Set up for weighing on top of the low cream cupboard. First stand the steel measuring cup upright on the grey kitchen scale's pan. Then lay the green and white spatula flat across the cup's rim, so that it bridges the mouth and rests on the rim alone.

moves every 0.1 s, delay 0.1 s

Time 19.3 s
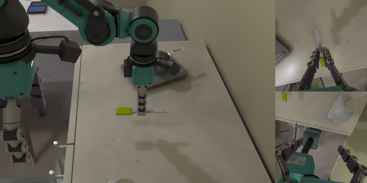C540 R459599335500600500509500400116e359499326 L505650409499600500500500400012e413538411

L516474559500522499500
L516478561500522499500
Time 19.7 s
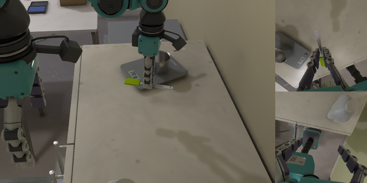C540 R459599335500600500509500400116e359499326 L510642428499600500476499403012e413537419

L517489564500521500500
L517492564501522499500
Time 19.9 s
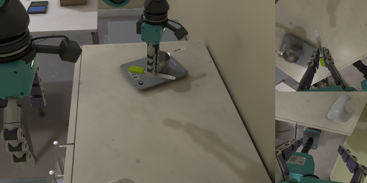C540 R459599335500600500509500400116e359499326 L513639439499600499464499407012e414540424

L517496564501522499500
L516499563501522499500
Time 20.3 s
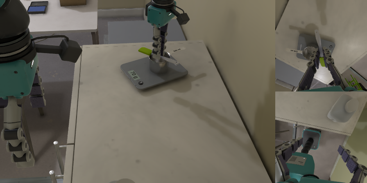C540 R459599335500600500509500400116e359499326 L519639460499600500442499418012e418549433

L508511533500517499500
L504510520501513499500
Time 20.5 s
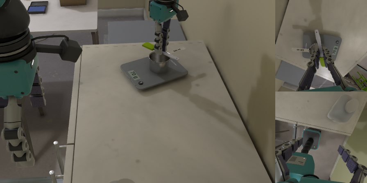C540 R459599336500600500509500400116e359499326 L521640468499600499433499426012e420556437

L501506508
hold
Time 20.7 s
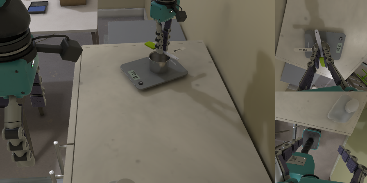C540 R459599336500600500509500400116e359499326 L522642471500600500428499430012e421561439

L499500500
hold
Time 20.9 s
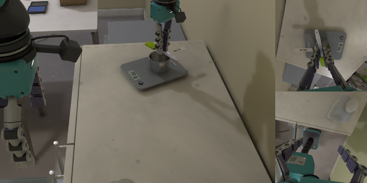C540 R459599335500600500509500400116e359499326 L522643471500600500427500432012e421561439

hold
hold
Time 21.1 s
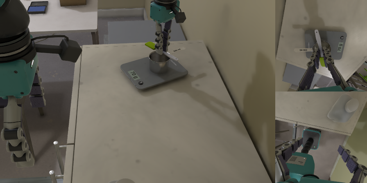C540 R459599335500600500509500400116e359499326 L522643471500600500427500432012e421561439

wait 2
L498497498
hold
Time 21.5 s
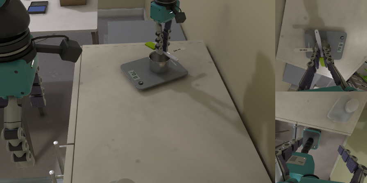C540 R459599335500600500509500400116e359499326 L522643471500600500427500432012e421562439

hold
L499498498
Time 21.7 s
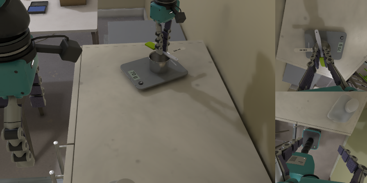C540 R459599335500600500509500400116e359499326 L522643471500600500427500432012e421561439

hold
hold
hold
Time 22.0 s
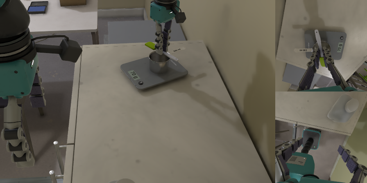C540 R459599335500600500509500400116e359499326 L522643471500600500427500432012e421561439

L497503500
L496508500
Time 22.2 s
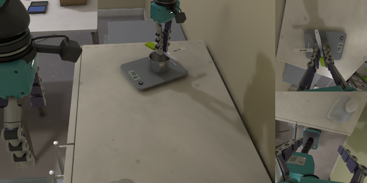C540 R459599335500600500509500400116e359499326 L522643471500600500427500432012e421561439

L496511500
L497510500
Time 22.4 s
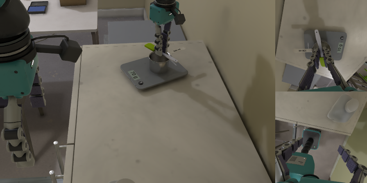C540 R459599335500600500509500400116e359499326 L521645471500600500427500432012e421561439

L498507499
L499505499
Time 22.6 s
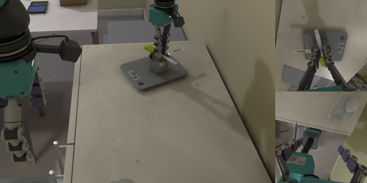C540 R459599335500600500509500400116e359499326 L521647471500600500427500432012e421561439

hold
hold
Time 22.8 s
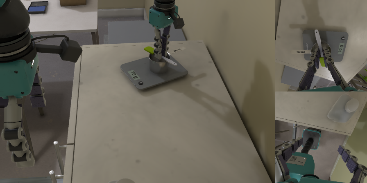C540 R459599335500600500509500400116e359499326 L521648471500600500427500432012e421562439

hold
L499498500500501500518
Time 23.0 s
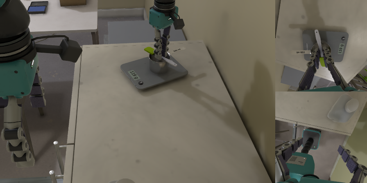C540 R459599335500600500509500400116e359499326 L521648471500600500427500432012e421562439

hold
hold
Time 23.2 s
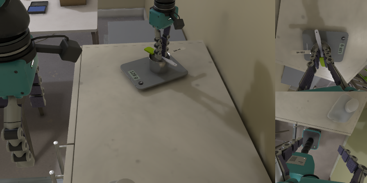C540 R459599335500600500509500400116e359499326 L521648471500600500427500432012e421562439

hold
L498498499
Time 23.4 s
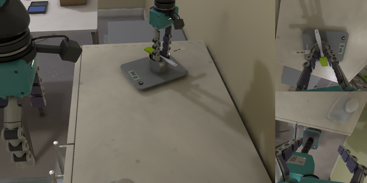C540 R459599335500600500509500400116e359499326 L521648471500600500427500432030e421563439

hold
hold
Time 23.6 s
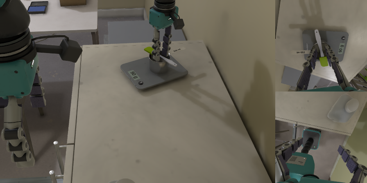C540 R459599335500600500509500400116e359499326 L521648471500600500427500432030e421563439

hold
L499492499500499500500
L499484499
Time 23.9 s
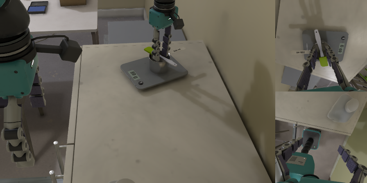C540 R459599335500600500509500400116e359499326 L521648471500600500427500432030e421562439

L494470497
L488457496500499500540
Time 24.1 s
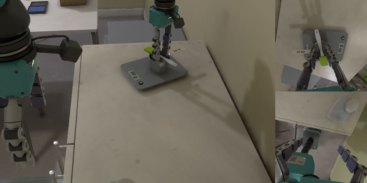C540 R459599336500600500509500400116e359499326 L521647471500600500427500432030e421562439

L477449492500499500540
L468446490500500500540
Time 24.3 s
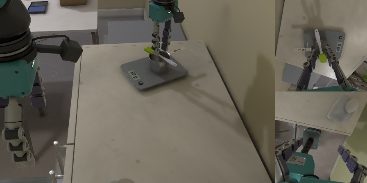C540 R459599336500600500509500400116e359499326 L520641470500600500427500431030e419557439

L463452488500500500540
L464460489500500500540
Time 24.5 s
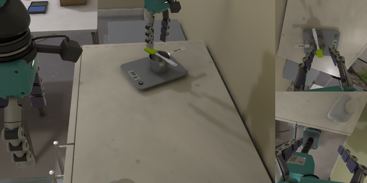C540 R459599336500600500509500400116e359499326 L516632469500600500428500431065e415547438

L471471491500500500539
L480481493
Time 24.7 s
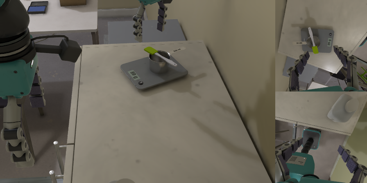C540 R459599335500600500509500400116e359499326 L510625467500600500427500431098e410538436

L488489496
hold
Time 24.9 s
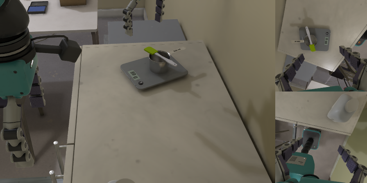C540 R459599335500600500509500400116e359499326 L506622466500600500427500431116e407533435

hold
hold
